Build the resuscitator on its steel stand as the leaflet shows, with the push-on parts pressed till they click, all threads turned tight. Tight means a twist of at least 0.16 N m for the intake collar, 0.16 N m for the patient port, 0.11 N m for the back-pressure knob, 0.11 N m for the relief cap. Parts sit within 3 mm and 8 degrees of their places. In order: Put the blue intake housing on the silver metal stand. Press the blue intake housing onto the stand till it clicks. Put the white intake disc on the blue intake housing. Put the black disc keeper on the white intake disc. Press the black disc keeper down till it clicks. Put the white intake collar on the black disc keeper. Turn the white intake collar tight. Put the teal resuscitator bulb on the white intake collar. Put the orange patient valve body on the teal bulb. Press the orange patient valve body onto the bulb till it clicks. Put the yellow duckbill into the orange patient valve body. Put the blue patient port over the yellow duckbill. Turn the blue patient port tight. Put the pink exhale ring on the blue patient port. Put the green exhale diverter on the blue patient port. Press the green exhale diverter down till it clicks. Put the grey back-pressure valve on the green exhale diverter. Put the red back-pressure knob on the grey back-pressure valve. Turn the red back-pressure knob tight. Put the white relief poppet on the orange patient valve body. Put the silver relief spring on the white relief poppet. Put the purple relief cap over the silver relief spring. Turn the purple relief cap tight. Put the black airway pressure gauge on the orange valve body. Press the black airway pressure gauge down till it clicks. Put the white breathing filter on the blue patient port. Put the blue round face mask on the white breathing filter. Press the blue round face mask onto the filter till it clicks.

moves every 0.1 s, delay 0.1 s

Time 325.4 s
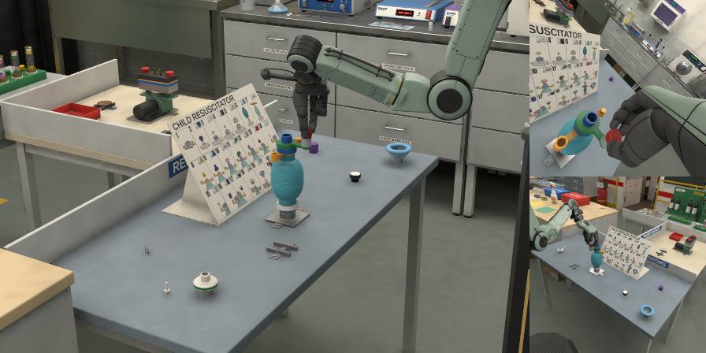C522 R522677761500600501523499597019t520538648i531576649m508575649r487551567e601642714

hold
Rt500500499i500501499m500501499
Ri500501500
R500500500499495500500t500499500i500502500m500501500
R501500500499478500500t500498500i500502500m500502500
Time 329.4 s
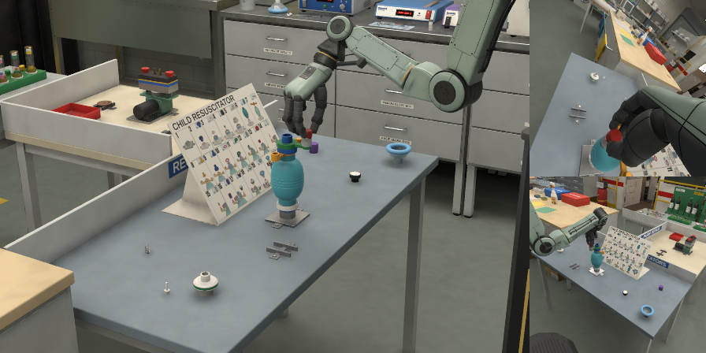C522 R523678761501600500411500454018t519537648i531575650m507575650r487549573e609642725

R500500500501537501500r500501497
R500500499501534501500
R500500499501533500500
R500500500501532500500t503521493r500501498
R500500500500530500500
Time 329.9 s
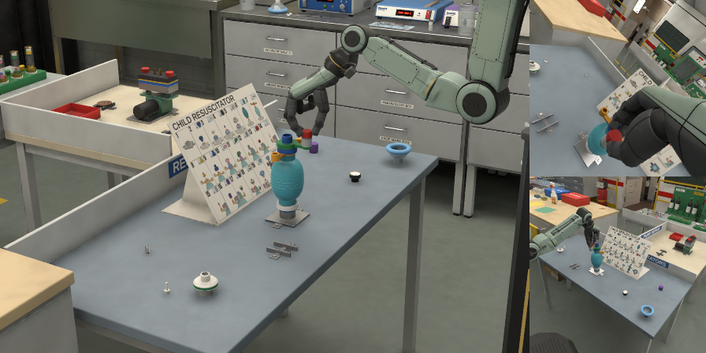C522 R523678761500600500403500522018t519537648i531575650m507575650r487550569e621645713

R500500499500530500500
R500500499501530500500
R500500499501530500500
R499500499500530500500
R499500500500531500500
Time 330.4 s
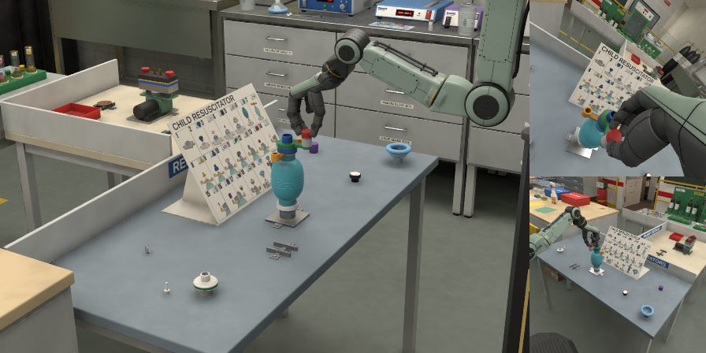C522 R523678761500600500431500572018t519537648i531575650m507575650r487551567e623645710

R499500500500533500500
R499500499500535499500
R499500499500537499500
R499500500499540499500
R499500500499537500500
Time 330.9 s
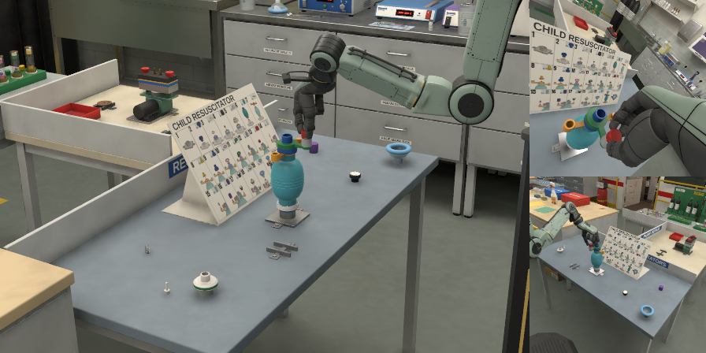C522 R522678761500600500489499599018t519537648i531575650m507575650r487551567e611644712

R499499500500521499500
hold
hold
R501500500499500500500
Ri498489496r500501500
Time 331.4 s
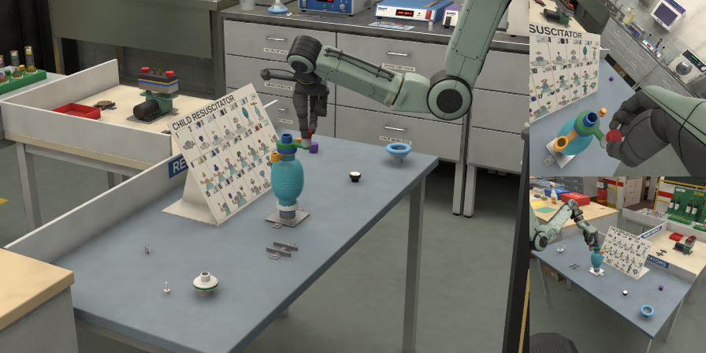C522 R522678761500600500523500597018t520537648i531575650m507575650r487551567e601642714

hold
Rt501512497i499493498m500494498
Rt500502500i500499500m500499500r500499500
Rt500499500i500501500m500501500
hold
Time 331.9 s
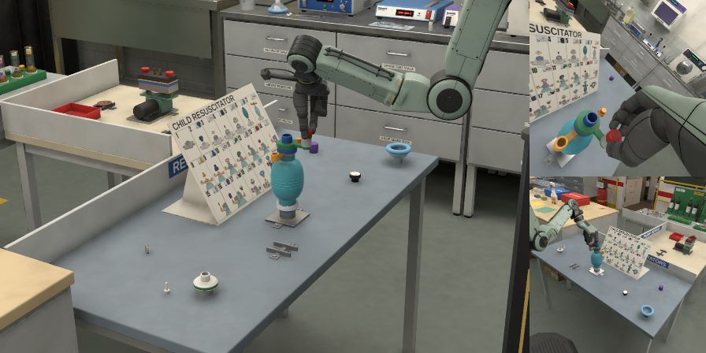C522 R522678761500600500523500597022t519535649i531576650m507576650r487551567e601642714

Ri500501500m500501500
Rt500500499i500501500
Rt500498500i500503500m500502500
Rt500498500
Rm500502499
Rt501500500r500500501
R500500500500493500500t500498500i500502500m500503500r500498506
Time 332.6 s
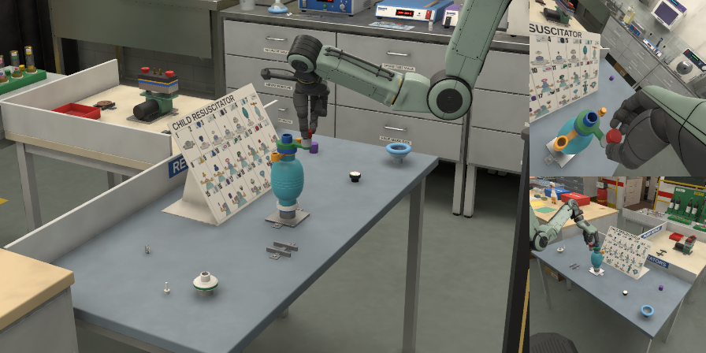C522 R522678761500600500523500597026t519533648i531579650m507579650r487551567e601642714

R500500500500476500500
R501500500500463500500t500497500i499502500m501502500r500499506
R502499500500461501500r500499507
R502499500500463501500
R501500500500464501500r500500505
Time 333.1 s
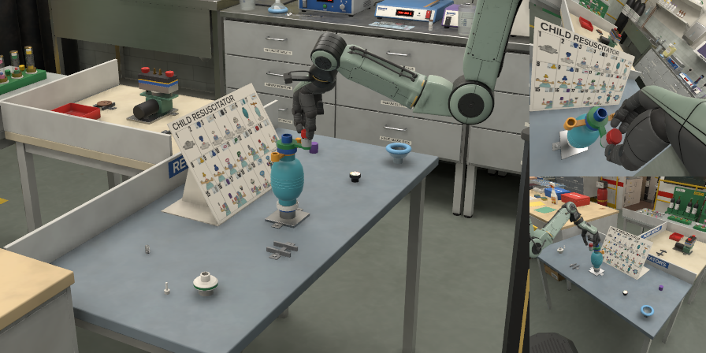C522 R523678761501600499470501595031t520531648i530582650m508581649r487548576e613644712

R500500501500467501500
R500500501500469501500
R500500500500470501500
R500499500500470501500
R501499501500470501500
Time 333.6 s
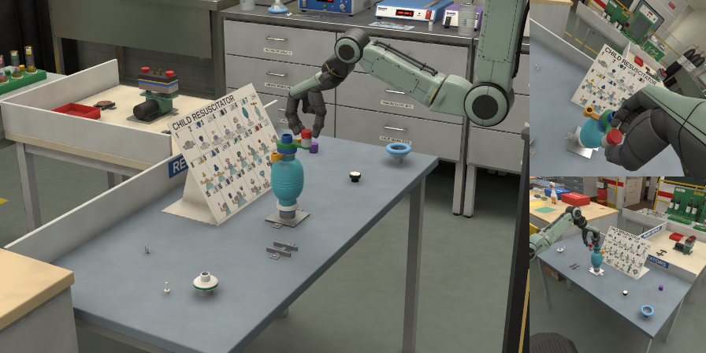C522 R523678761501600500420501561032t520531648i530582650m508581649r487549580e623645710

R501500501500470501500
R500500501500470500500
R500500501500469500500
R500500501500468500500
R500501501500466500500
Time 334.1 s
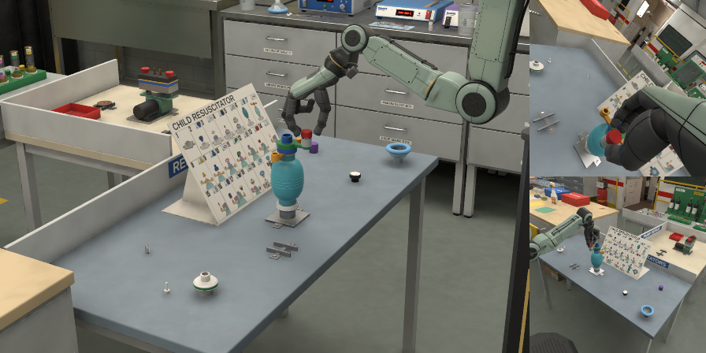C522 R523678761500600500400500506032t520531648i530582650m508581649r487549580e620645713

R500500501499463500500
R500500501499461499500i500498500m500499500
R499500501500458499500i500499500m499500500
R499500501500457499500
R499499501499470499500
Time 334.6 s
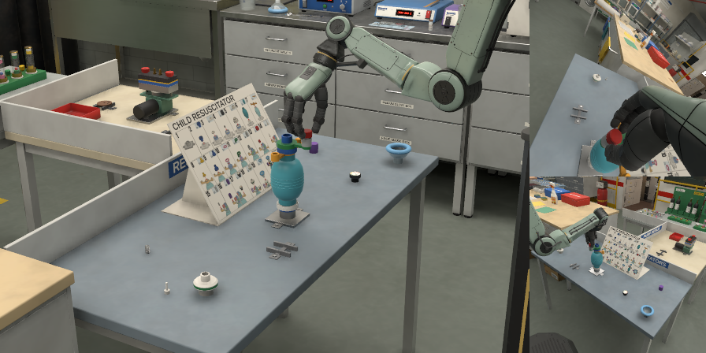C522 R523678761499600501423500437031t520531648i530580650m508581649r487549580e607641726

R500499500499488499500t501508499i500496499m500496499r500500498
Rt501516497i499492498m500492498r500500496
Rt500498500i501500500m501501500r500499500
Rt499495501i500502501m501500501
Rt500502500i500499500m500499500r500500502
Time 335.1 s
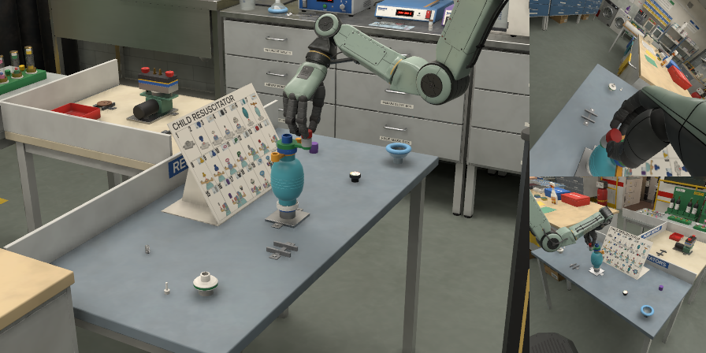C522 R523678761500600500436500423024t520535648i531578649m508578649r487548578e601639732

Rt501514497i499494498m500493498r500501497
Rt502523494i499489497m499490497r500500496
Rm500491497r500500496
R500500500500501500500i499490498m499491497r500500497
R500500500500516500500t502519494m500490496r500500497
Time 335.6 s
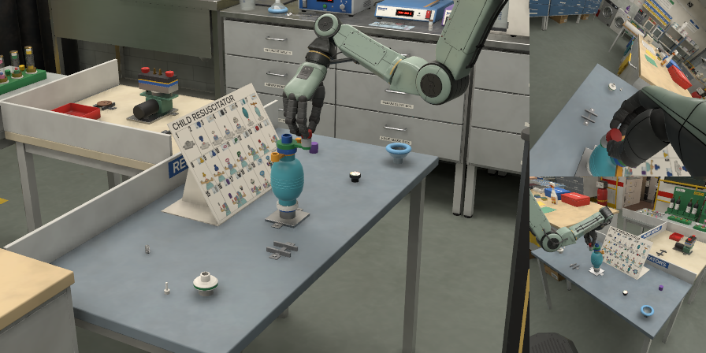C522 R523678761500600500435500424019t520538648i531576649m508576649r487548575e601639732

R501500499500534500500i498490497r500500497
R501500499501542500500m500491497r500501497
R501500499501542500500r500501497
R500500499501540501500
R500500500501537501500r500501497
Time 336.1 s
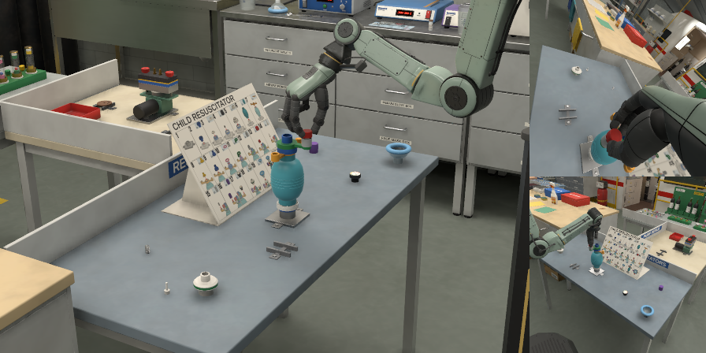C522 R523678761501600500402501478019t519538648i530576649m508576649r487549570e612643721

R500500500500534500500
R500500499500532500500
R500500499501531500500r500502499
R500500499501530500500
R499500500501530500500
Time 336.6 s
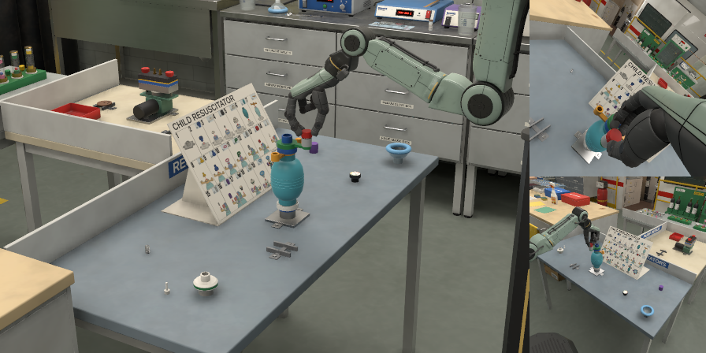C522 R523678761500600499408501540019t519538648i530576649m508576649r487551568e622645711

R499500500500530500500
R500500499500530500500
R500500499501530500500
R499500500500531500500
R499500500500534500500
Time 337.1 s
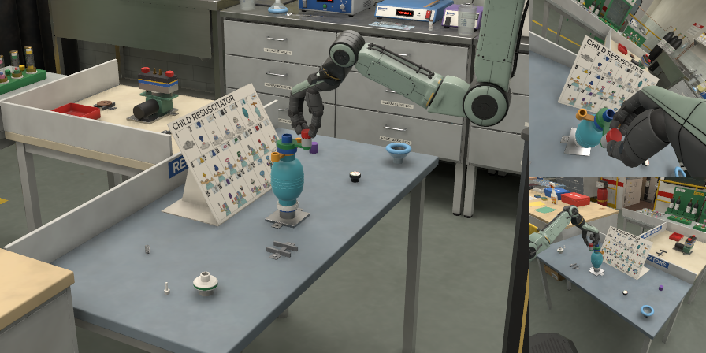C522 R523678761500600500450500587019t519538648i530576649m508576649r487552567e620645711

R499500500500535499500
R499500499500537499500
R499500500499541499500
R499500500499536500500
R499500500500519499500
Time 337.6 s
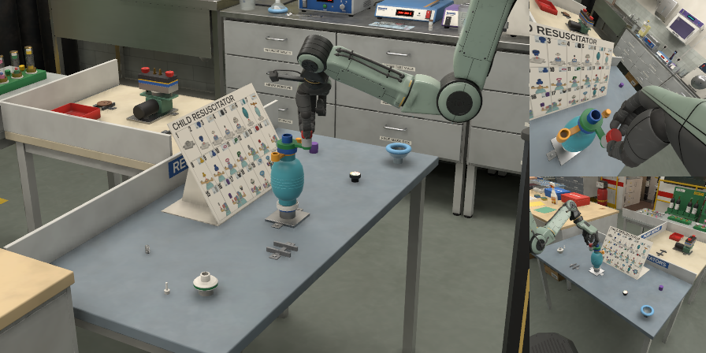C522 R522678761499600500513500599019t519538648i530576649m508576649r487552567e607643713

R500500500500505499500
hold
hold
hold
Rt503517495i499492498m500492497
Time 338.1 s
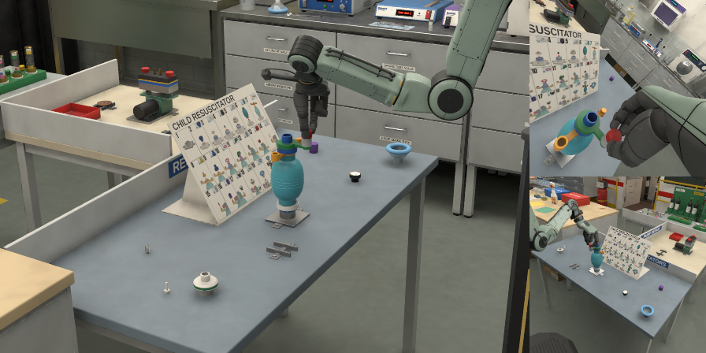C522 R522678761500600500523500597019t519538648i530576649m508576649r487552567e601642714

Rt501507498i500497499m500497499
Rt500499500i500501500m500501500
hold
Rt500499500m500501500
Ri500501500m500501500
R500500500500499500500
R500500500500485500500t500498500i500503500m500503500
R500500500500468500500t500497500
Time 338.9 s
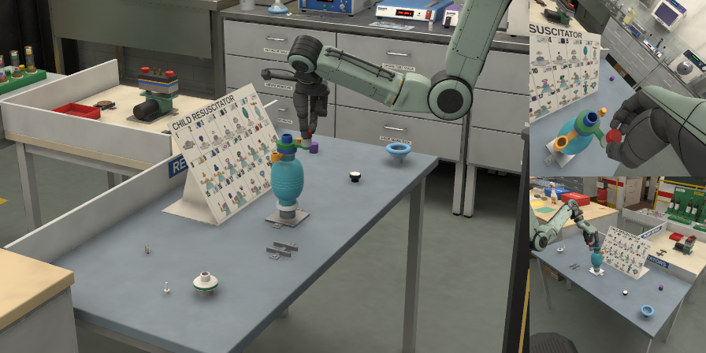C522 R522678761500600500519500598023t519535648i531578650m508578649r487552567e604642713

R501500500500461500500i500501500
R502499500500462501500m500501500r500498504
R501499500500463501500t500499500i500501500m500501500r500499506
R500500501500465501500t500498500r500499506
R500500501500468501500r500499507
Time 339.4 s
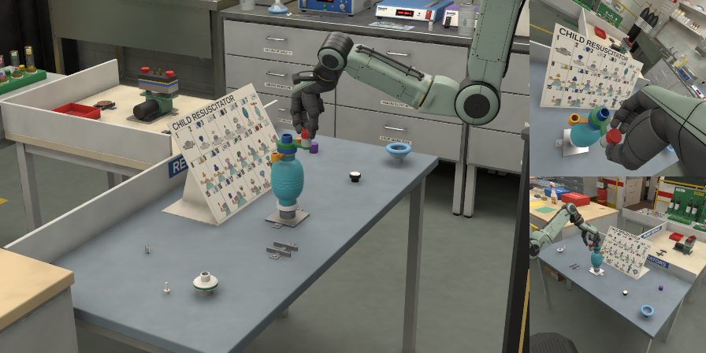C522 R523678761501600500457501590028t519533648i531580650m508581649r487551571e618644711

R501500500500470501500
R501499500500470501500r500498505
R501500501500470501500
R500500501500470501500r500499502
R500500501500470500500
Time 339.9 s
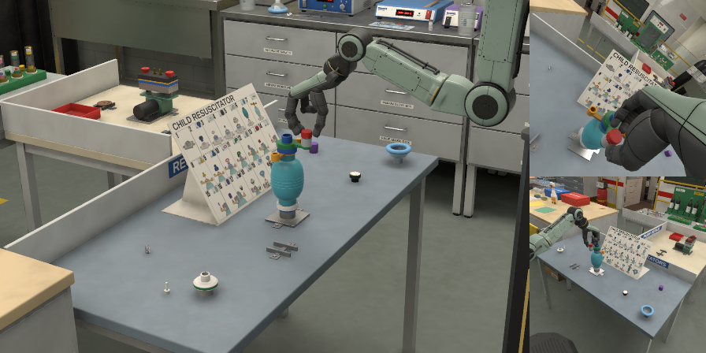C522 R523678761500600500414500551031t519531648i531581650m508581649r487549579e624645710

R500500501500470500500
R500500501500469500500
R500500501500467500500
R500500501500464500500
R500500501499462499500
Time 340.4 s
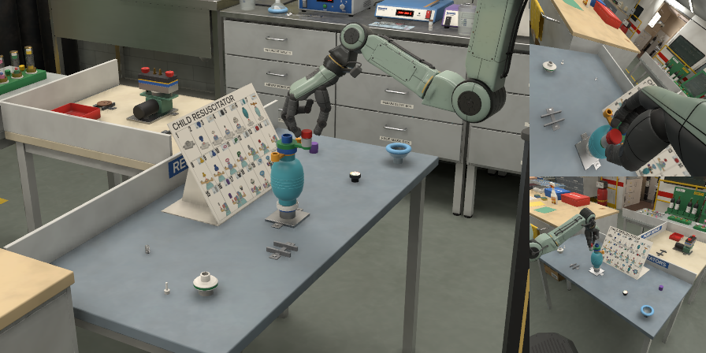C522 R523678761500600500400500493031t519531648i531581650m508581649r487548580e617644716

R500500501499460499500t500502500i500498500m500499500
R499500501500457499500t501502500i500499500
R499500501500462499500t500499500i500501500m500500501
R500499500499480499500i500501500
Rt501507499i500497500m500496499r500500499
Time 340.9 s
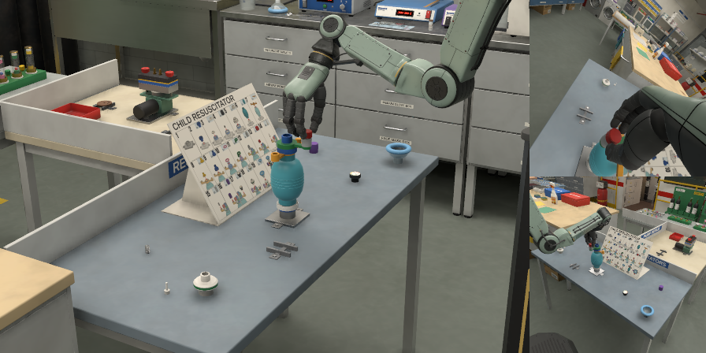C522 R522678762499600500432500427029t519532648i531580650m508580650r487548580e602639731

R501500499500499500500t502517497i499492499m500492497r500500496
Rt500500501i500500501m500497500r500500501
Ri500501500m500501500r500500501
Rt500503499i500498499m500498499r500500501
Rt501515496i499492498m500493498r500500497
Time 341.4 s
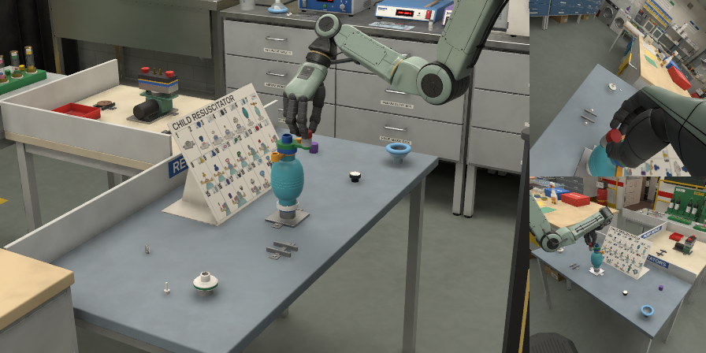C522 R523678761499600500436499423025t520534648i530579650m508578650r487548579e601639732

R500500500500508499500t502522494i499489498m499490497r500500496
R501500500500525499500i499490498
R501500499500539500500t502519494i499490497m499490496r500500497
R501500499501542501500t502519494i498489497m500490496r500500497
R500500499501541501500r500500497
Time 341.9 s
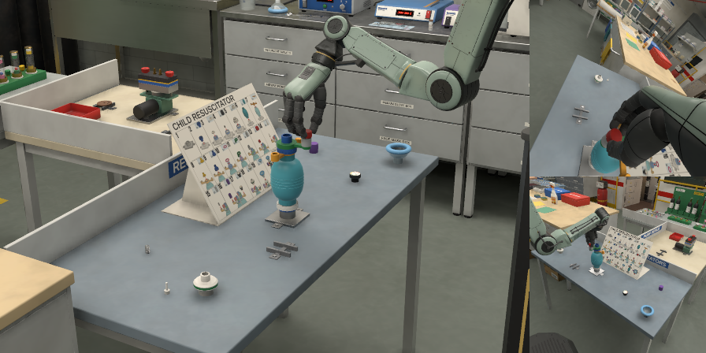C522 R523678761501600499414500449019t519538648i531576650m507576649r487548575e608642726

R500500499500539500500r500501497
R500500500500535500500i499490497r500501497
R500500500501533500500
R500500499501532500500t503520494r500501497
R500500499501531500500
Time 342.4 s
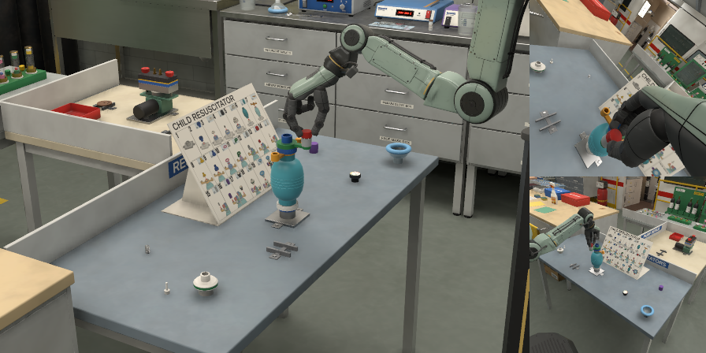C522 R523678761500600499402501517019t519537648i531575650m508575649r487549570e620645713

R500500500501530500500
R499500500501530500500r500502499
R499500499500530500500
R500500499500530500500
R500500500500530500500
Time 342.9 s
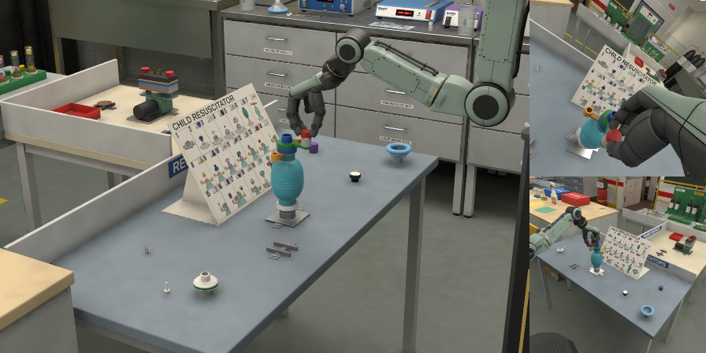C522 R523678761500600499432500573018t519537648i531575650m508575649r487552568e623645710

R499500499500532500500
R499500499500534499500
R499500500500536499500
R499500500500539499500
R499500500500541499500
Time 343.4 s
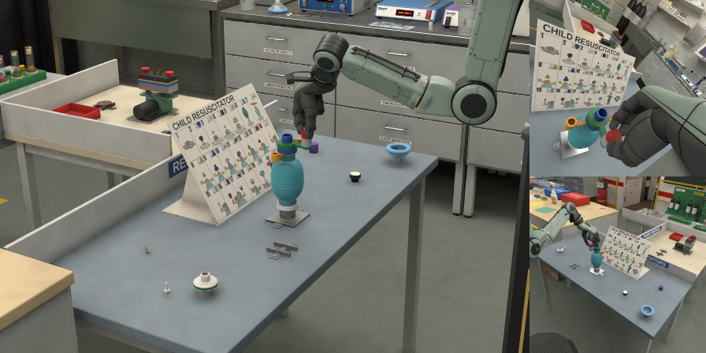C522 R522678761499600500482500598018t519538648i531575650m508575649r487552568e613644712

R499500500500529499500
hold
hold
R501500500499500500500
hold
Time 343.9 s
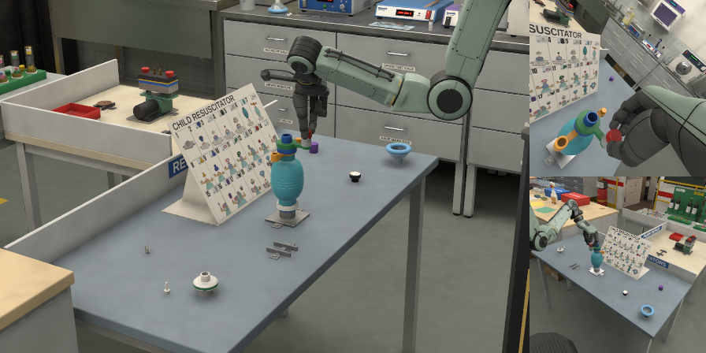C522 R522678761500600501523499597018t519538648i531575650m508575649r487552568e601642714

Rt503517495i498491497m500491497
Rt501507498i499496499m500496499
Rt500499500i500501500m500501500
hold
Ri500501500m500501500
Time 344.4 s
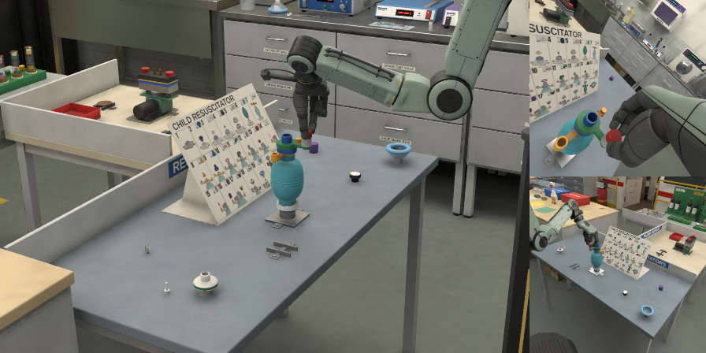C522 R522678761500600500523500597020t519536648i531576650m508576649r487552568e601642714

Rt500500499i500501500m500501500
R500500500500499500500
R500500500500485500500t500497500i500504500m500504500
R501500500500467500500t500496501
R502500500500460500500t500497501
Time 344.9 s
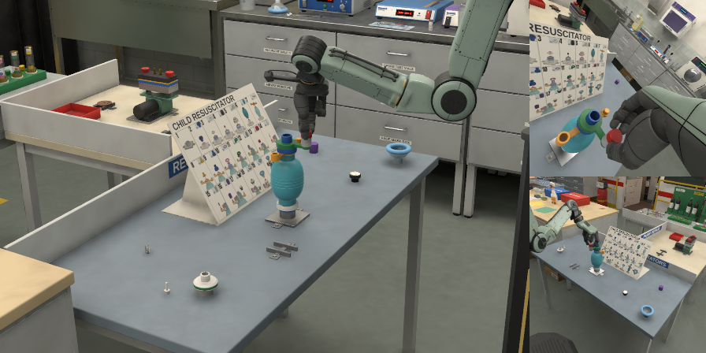C522 R522678761500600500507500600026t519534648i531579650m508580649r487552568e604642713

R502499500500462501500r500498504
R501499500500464501500r500499506
R500500501500466501500t501499500r500499506
R500500501500468501500r500499507
R500500500500469501500
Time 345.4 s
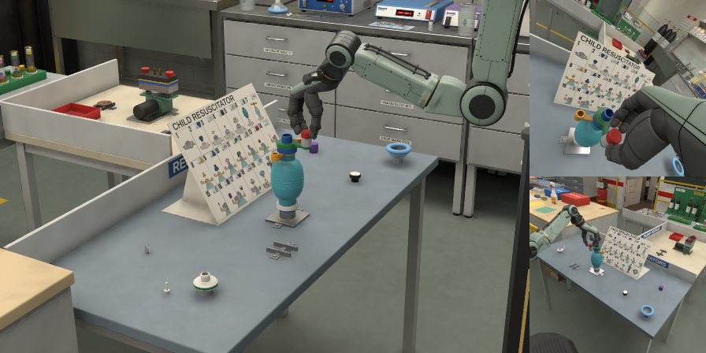C522 R523678761501600500441501581031t519531649i531581650m508581649r487550574e620645711

R500499500500470501500r500498505
R501500501500470501500
R501500501500470501500
R500500501500470500500
R500500501500469500500
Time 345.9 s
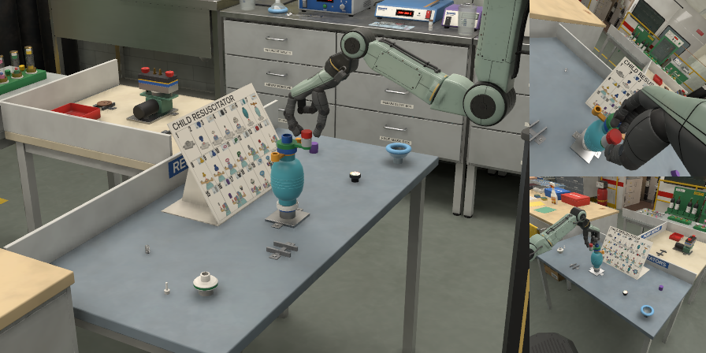C522 R523678761500600500406500535031t520531649i531581650m508581649r487548579e623645711

R500500501500469500500
R500500501500468500500
R500500501499465500500
R500500501499462499500
R500500501500459499500
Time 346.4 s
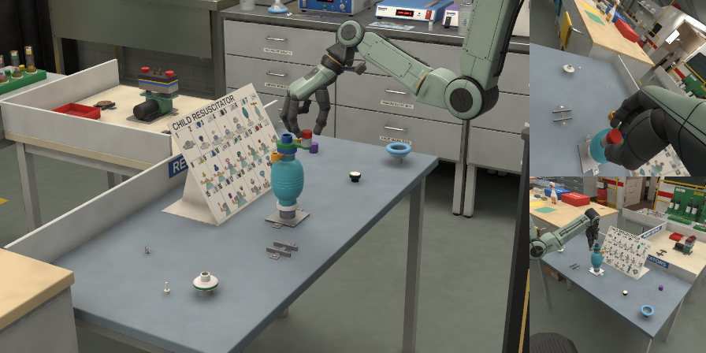C522 R523678761499600500404500472031t520531649i531581650m508581649r487548580e615644719

R499500501500457500500t500506499i499497500m500498500r500500499
R499500501499462500500t500502500i500498500r500500501
R500500501500479499500t500507498i499497499m500497499r500500499
Rt500498500i500501500m500500501r500500501
Rt500499500i500501500
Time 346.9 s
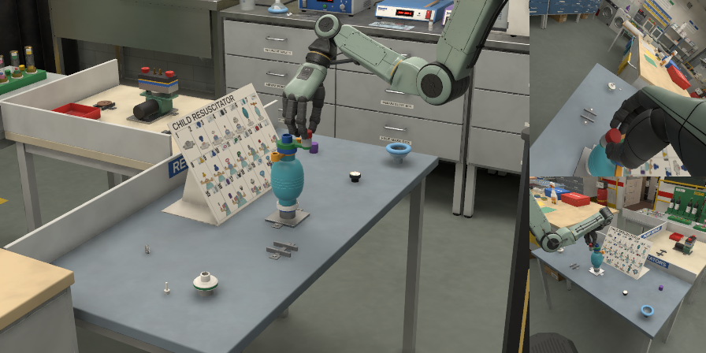C522 R522678762499600500436500423024t520535648i530579649m508579649r487548579e601639732

Rt500496502m500499501
Rt500497501i500501500m500495500
Rm500494499
Rm500494500
Rt500508499i500497500m500498499r500500499
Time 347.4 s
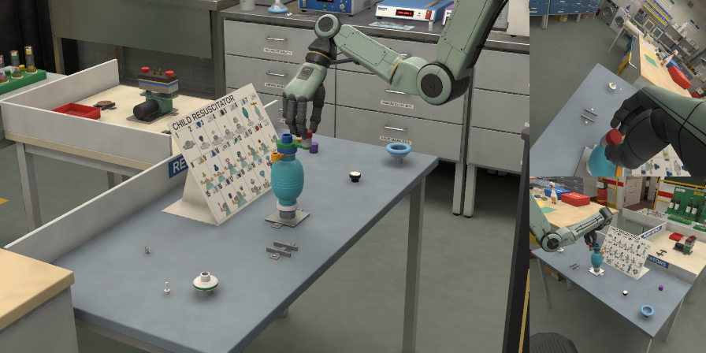C522 R522678761500600500435500424028t520531649i531580650m508576650r487548580e601639732

Rt501517496i499493498m499495497r500500497
Rt502524493i499489497m499491495r500500496
Rt501515495i499494498m499492496
R500499500500507500500t501512497m500492497r500500496
R500499499500525500500
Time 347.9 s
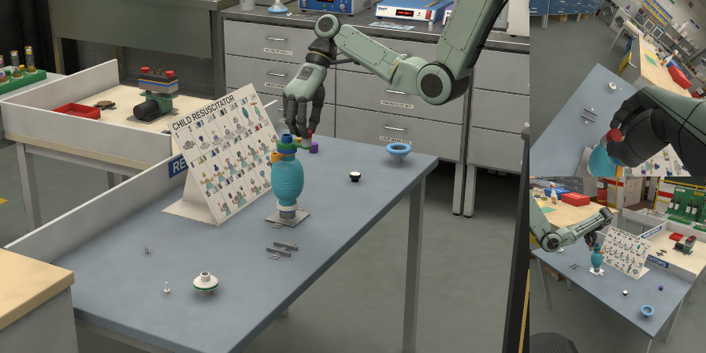C522 R522678762500600500432500426019t520537648i530577649m508575649r487548576e602639731

R501500499500539500500r500500497
R502500498500542500500t501514496m500492497r500501497
R501499499500541501500t501516495i499494498m500491496r500501497
R500500499500538501500t502518494i499492498m499489496r500501497
R500500499501535500500t502519494r500501497
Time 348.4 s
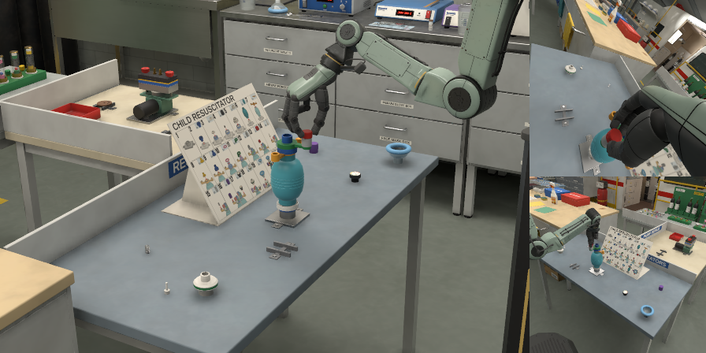C522 R523678761500600499401500485019t519537648i530576649m508576649r487549571e614644719

R500499499501533500500
R500499499501532501500r500501498
R499499500501531501500
R499500500500530500500r499502499
R500500499500530500500
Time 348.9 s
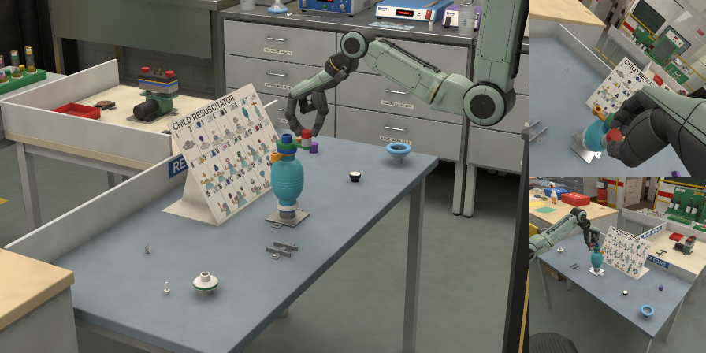C522 R523678761500600500411500545019t519538648i530576649m507575650r487550568e623645711

R500500499501530500500
R499500499501530500500
R499499500500530499500
R499500500500532499500
R499500500500535500500
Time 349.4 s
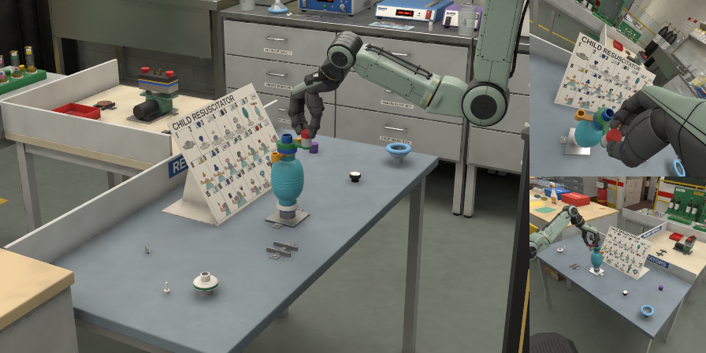C522 R523678761500600500450500587019t519538648i530576649m507575650r486552568e621645711

R499500499500536500500
R499500500499539499500
R499500500499541499500
R499500500500528499500
R499499500500511499500
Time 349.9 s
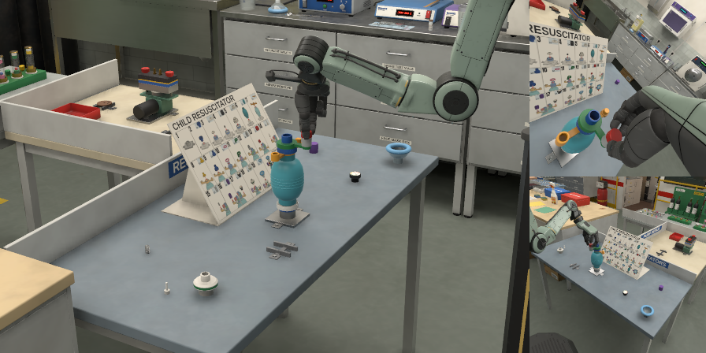C522 R522678761499600500519500598019t519538648i530576649m507575649r486552568e605642713

hold
R501500500t501514496i499494498m501491496
Rt501512497i499495499m501492497
Rt501510498i499496499m500493498
Rt500505499i500498500m499497499
